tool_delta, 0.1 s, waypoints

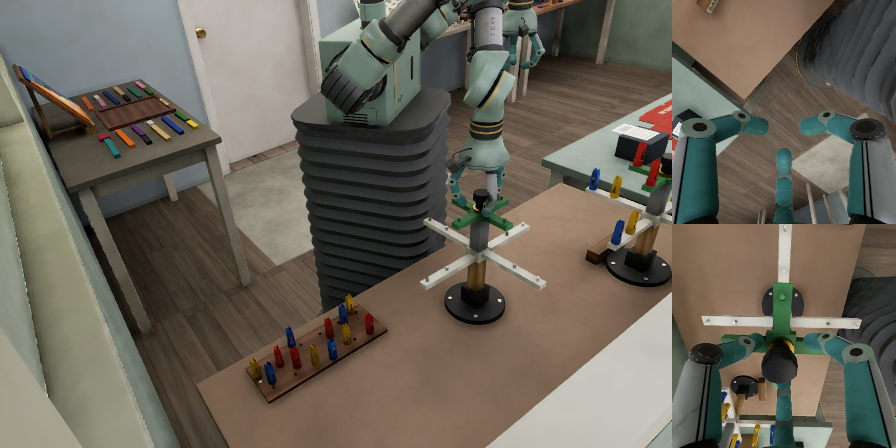R 244 546 863, -1 100 -1, -11 1 99, 52, tips 0 -34 147, 30 17 146, -29 17 147. L 436 416 1309, 0 100 0, -94 0 -34, 38, tips 0 27 132, 23 -13 132, -23 -13 132. Base. Camera 829, -6 55 83, 99 10 0

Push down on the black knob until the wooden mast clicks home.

R500499497500500500499t500501500i500500500m501500500 L500500500500499501499t500501500i501501500m500500500 B500500500
